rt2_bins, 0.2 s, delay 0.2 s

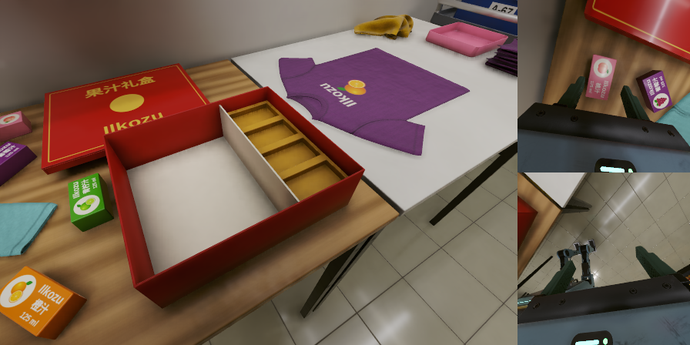R 335 -356 241, 0 0 -100, 0 -100 0, 110. L 593 584 65, 19 -24 -95, -77 -64 1, 66. Base. Head 3 49. Camera 225 4 339, 66 3 -75, 5 -100 0

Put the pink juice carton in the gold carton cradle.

0 128 128 128 128 128 128 0 130 126 117 127 127 126 103 128 128 128 128 128
